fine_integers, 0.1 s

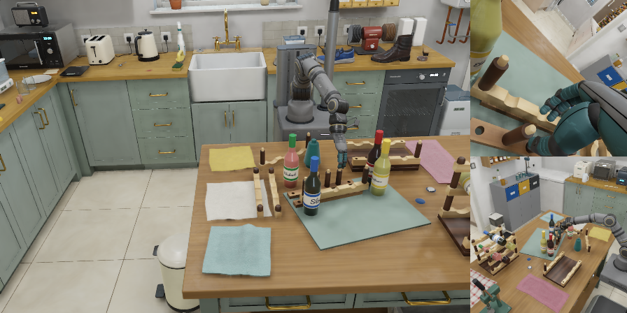R 643 67 122, 0 0 -100, 100 -10 0, 31, tips 12 18 105, 20 61 105, 5 62 105. Base. Camera 1899 -311 908, -86 -2 -51, 0 100 -4
64315,6675,12180,-23245,-21104,71,3139,1216,1752,10473,2029,6131,10531,520,6171,10514,0,0,0

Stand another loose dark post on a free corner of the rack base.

64287,6630,11926,-23263,-21133,47,3155,1226,1727,10475,2066,6055,10526,517,6177,10510,-1,9,-1
